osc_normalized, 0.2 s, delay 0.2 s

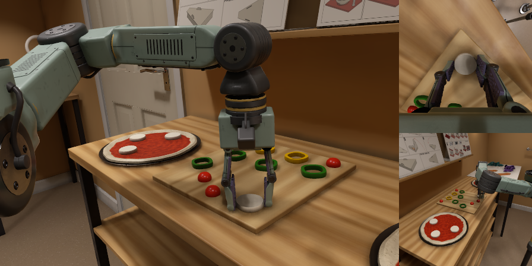R 592 45 32, 0 0 -100, -86 52 0, 48. Base. Camera 344 -388 300, 35 89 -29, 92 -38 -8

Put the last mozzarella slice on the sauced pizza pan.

[-0.001, -0.001, 0.082, 0.000, 0.000, 0.000, 0.25, 0.000, 0.000, 0.000]
